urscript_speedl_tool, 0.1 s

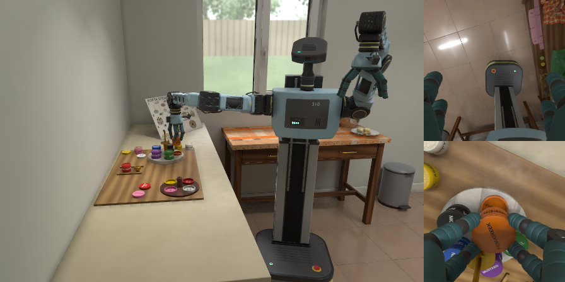R -197 476 1595, 0 100 0, 49 0 -87, 27, tips 20 -22 129, 19 22 131, -19 22 130, -19 -24 130. L 500 151 1011, 0 100 0, -99 0 16, 112, tips 19 66 131, 19 -66 131, -19 -66 131, -19 66 131. Base. Camera 605, 0 30 95, 100 0 0

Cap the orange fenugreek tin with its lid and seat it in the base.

speedl(in_tool([-0.004, 0.004, 0.051, 0.00, 0.00, 0.00]), a=5) # right
rq_move(226) # right
set_thumb([0.000, 0.000, 0.000]) # right
set_index([0.000, 0.000, 0.000]) # right
set_middle([0.000, 0.000, 0.000]) # right
set_ring([0.000, 0.000, 0.000]) # right
speedl(in_tool([0.000, 0.000, 0.000, 0.00, 0.00, 0.00]), a=5) # left
rq_move(0) # left
set_thumb([0.000, 0.000, 0.000]) # left
set_index([0.000, 0.000, 0.000]) # left
set_middle([0.000, 0.000, 0.000]) # left
set_ring([0.000, 0.000, 0.000]) # left
set_base([0.000, 0.000, 0.00])
